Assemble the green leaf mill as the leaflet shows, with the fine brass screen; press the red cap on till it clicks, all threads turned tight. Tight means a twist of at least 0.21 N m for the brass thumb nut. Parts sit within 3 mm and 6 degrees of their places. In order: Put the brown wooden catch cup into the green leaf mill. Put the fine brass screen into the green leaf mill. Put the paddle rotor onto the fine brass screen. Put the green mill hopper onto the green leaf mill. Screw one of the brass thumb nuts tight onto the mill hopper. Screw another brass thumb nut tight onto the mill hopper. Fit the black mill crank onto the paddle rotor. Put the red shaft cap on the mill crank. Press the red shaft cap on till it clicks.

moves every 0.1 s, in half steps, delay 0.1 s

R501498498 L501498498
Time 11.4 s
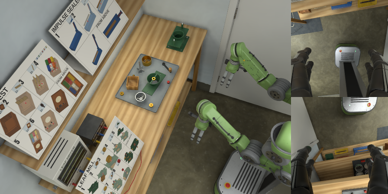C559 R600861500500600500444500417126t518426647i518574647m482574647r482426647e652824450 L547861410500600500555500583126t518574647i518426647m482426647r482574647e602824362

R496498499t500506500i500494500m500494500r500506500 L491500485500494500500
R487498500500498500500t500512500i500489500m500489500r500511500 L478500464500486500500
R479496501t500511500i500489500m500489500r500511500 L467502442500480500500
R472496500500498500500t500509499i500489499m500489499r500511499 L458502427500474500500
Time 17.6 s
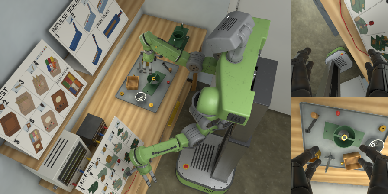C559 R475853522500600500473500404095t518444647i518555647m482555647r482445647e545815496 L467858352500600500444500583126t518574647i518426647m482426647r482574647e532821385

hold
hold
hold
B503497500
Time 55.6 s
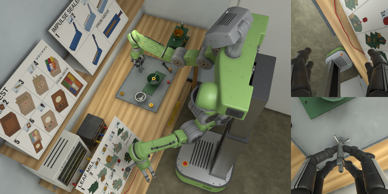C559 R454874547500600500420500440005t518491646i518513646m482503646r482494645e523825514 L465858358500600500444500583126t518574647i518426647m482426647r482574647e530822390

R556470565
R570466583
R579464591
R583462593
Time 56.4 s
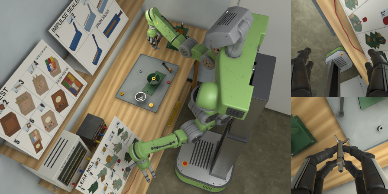C559 R485860581500600500421500439005t518491646i518513646m482503646r482494645e536820528 L465858358500600500444500583126t518574647i518426647m482426647r482574647e530822390

R594454579
R600462577
R603478574
R597492566
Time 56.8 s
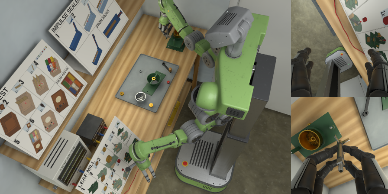C559 R506852598499600500421499439005t518491646i518513646m482503646r482494645e545814536 L465858358500600500444500583126t518574647i518426647m482426647r482574647e530822390

R585500558
R563506542502498499500
R540510525
R519508508
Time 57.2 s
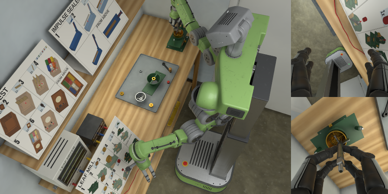C559 R522853610499600500422499438005t518491646i518513646m482503646r482494645e552812542 L465858358500600500444500583126t518574647i518426647m482426647r482574647e530822390

R506502501
hold
hold
hold
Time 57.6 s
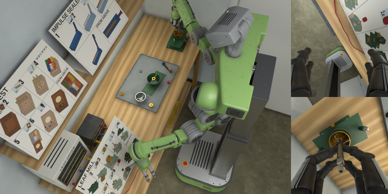C559 R523854611500600500422500438005t518491646i518513646m482503646r482494645e553813543 L465858358500600500444500583126t518574647i518426647m482426647r482574647e530822390

R503496498
Re502478499
R502498499497500500500e497478502
R500500500496500498500e496482508
R500504500e496496508
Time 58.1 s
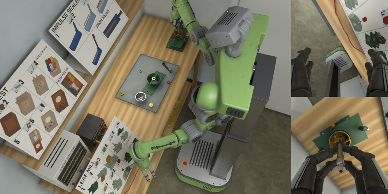C559 R524854611500600499422499438005t518491646i518513646m482503646r482494645e554811543 L465858358500600500444500583126t518574647i518426647m482426647r482574647e530822390

R502512499e497508502
R503516498e500510500
R503516498e502508499
R502516496
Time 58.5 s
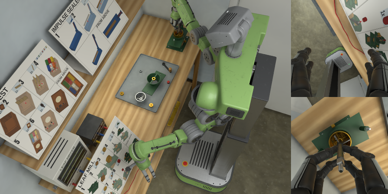C559 R524857611501600498422499438005t518491646i518513646m482503646r482494645e553812543 L465858358500600500444500583126t518574647i518426647m482426647r482574647e530822390

R500514497
R500512497
R500510497
R502510499
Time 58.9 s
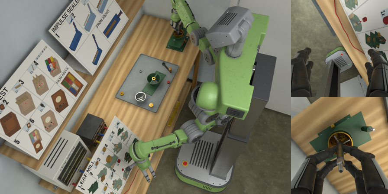C559 R524860611501600498422499438005t518491646i518513646m482503646r482494645e553814543 L465858358500600500444500583126t518574647i518426647m482426647r482574647e530822390

R502510499
R503506498
R502500496
hold
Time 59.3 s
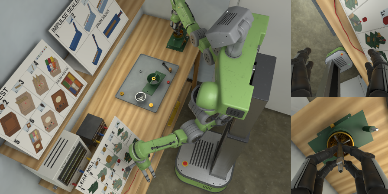C559 R524863611501600498422499438005t518491646i518513646m482503646r482494645e554815543 L465858358500600500444500583126t518574647i518426647m482426647r482574647e530822390

hold
R502498499501500502500t500518491i500474486m500474484r500526485
R502498499504500502500t500506498i500490497m500490496r500509496
Rt500499500i500501500m500501500r500499500
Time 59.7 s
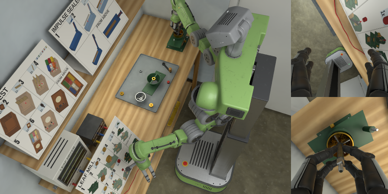C559 R524863611500600499422499438005t518491646i518513646m482504646r482494645e554816542 L465858358500600500444500583126t518574647i518426647m482426647r482574647e530822390

R502494496t500499500r500499500
R502480496t500499499i500502499m500502499r500499499
R500458497t500498499i500502499m500502499r500499499
R502432499t500494500i500505500m500507500r500493500
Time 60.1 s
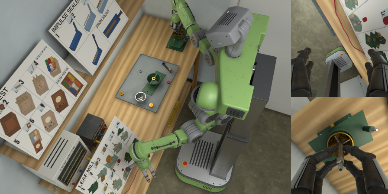C559 R524861611500600500422500438010t518489646i518515646m482506646r482491646e554816542 L465858358500600500444500583126t518574647i518426647m482426647r482574647e530822390

R500412497t500488501i500511501m500516501r500487501
R497414487t500484501i500516501m500521501r500482501
R490430475499498498500t500482500i500519500m500522500r500480500
R480456452499494498500t500482500i500519500m500521500r500480500
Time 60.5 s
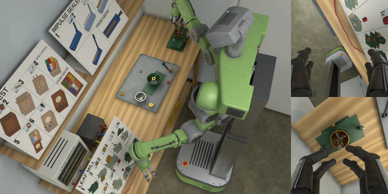C559 R523845610499600501422500438031t518477647i518524646m482519647r482481646e553806542 L465858358500600500444500583126t518574647i518426647m482426647r482574647e530822390

R469480428500492500500t500482500i500519500m500520500r500480500
R459500405500490500500t500482500i500519500m500520500r500480500
R454510392497490500500t500483500i500518500m500519500r500481500
R451526388497488500500t500489500i500511500e502510425 Le500502500
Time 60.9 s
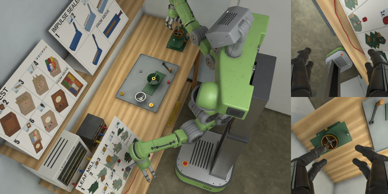C559 R517840596499600501425501434076t518455647i518547647m482543647r482457647e552804532 L465858358500600500444500583126t518574647i518426647m482426647r482574647e530822390

R451538388497488500500i500504500
R451544388497490500500i500499500
R452544390497490500500
R451542391497488500500
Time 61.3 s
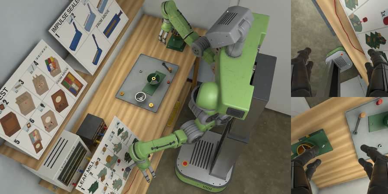C559 R506847573500600501431500428097t518444647i518557647m482556647r482444647e553809517 L465858358500600500444500583126t518574647i518426647m482426647r482574647e530822390

R451542388497488500500
R451540388498488501500
R451538388498488501500
R451536388498488501500e496526465
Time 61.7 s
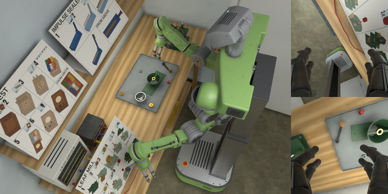C559 R495855549500600501437501422096t518444647i518556647m482556647r482444647e554818506 L465858358500600500444500583126t518574647i518426647m482426647r482574647e530822390

R452536390498490501500e494522467
R457532399498490501500
R462526413498490501500
R471518434498492501500
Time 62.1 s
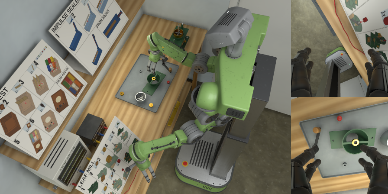C559 R484863526500600501444501417096t518444647i518556647m482556647r482444647e553823498 L465858358500600500444500583126t518574647i518426647m482426647r482574647e530822390

R483512455
R493506478
hold
hold
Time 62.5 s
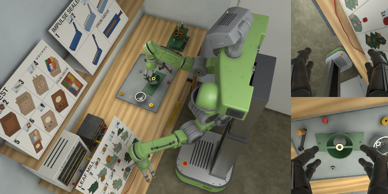C559 R479866515500600501447501415096t518444647i518556647m482556647r482444647e551825496 L465858357500600500444500583126t518574647i518426647m482426647r482574647e530822390

hold
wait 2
R501498502
hold
hold
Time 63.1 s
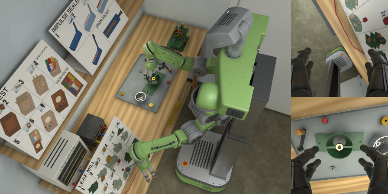C559 R479866516500600500447500415096t518444647i518556647m482556647r482444647e551826496 L465858358500600500444500583126t518574647i518426647m482426647r482574647e530822390

hold
R503518500500498500500
R503538500
R503546500
R503548500
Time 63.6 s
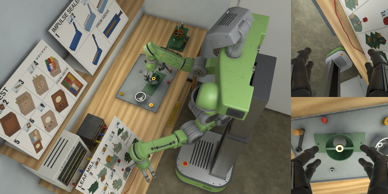C559 R479870516500600500447500415096t518444647i518556647m482556647r482444647e551828496 L465858358500600500444500583126t518574647i518426647m482426647r482574647e530822390

R503542500
R503532500
R503518500
R503506500
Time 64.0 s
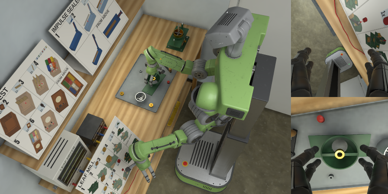C559 R479879516500600500447500415096t518444647i518556647m482556647r482444647e552833496 L465858358500600500444500583126t518574647i518426647m482426647r482574647e530822390

hold
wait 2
Rt500504500i500498500m500498500r500503500
Rt500509500i500492500m500492500r500509500
Rt500512500i500489500m500489500r500512500
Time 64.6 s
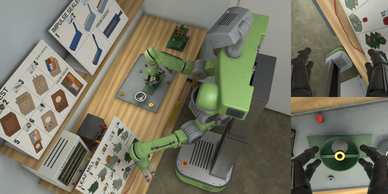C559 R479880516500600500447500415093t518446647i518555647m482555647r482445647e552833496 L465858358500600500444500583126t518574647i518426647m482426647r482574647e530822390

Ri500489500m500489500r500512500
Rt500494500i500501500m500495500r500511500
Rt500504500i500485499m500486499r500514499
Rt500517499i500470496m500470496r500529496
Rt500528496i500457491m500458491r500542490
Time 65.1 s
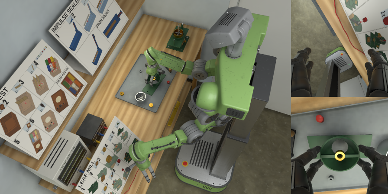C559 R479880516500600500447500415084t518450647i518549647m482549647r482453647e552833496 L465858358500600500444500583126t518574647i518426647m482426647r482574647e530822390

Rt500525497m500460492
Rt500525497i500460492
R503494500
R503480500
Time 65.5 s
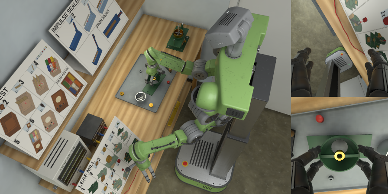C559 R479880516500600500447500415078t519453647i518547646m482545646r482455646e552834496 L465858358500600500444500583126t518574647i518426647m482426647r482574647e530822390

R502464503m500462492
R505458519500498500500
R509458541
R513454569500498500500
